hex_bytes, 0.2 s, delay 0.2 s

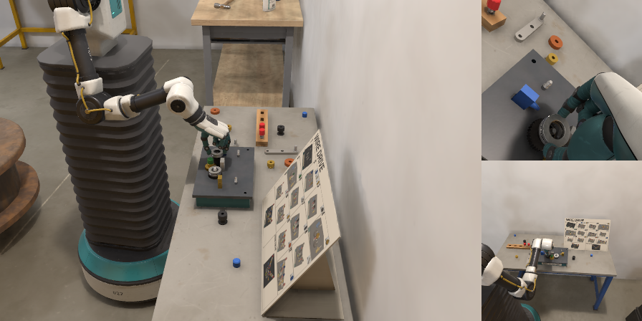R -79 793 1205, 0 100 0, 100 0 10, 21, tips 15 22 124, 15 71 125, 6 45 63, -10 43 56, -22 42 51. Base. Camera 1696, 0 57 82, 100 0 0

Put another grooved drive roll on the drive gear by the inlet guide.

804805843800800800EFD800800800800800800800800800800800800800800800800800800
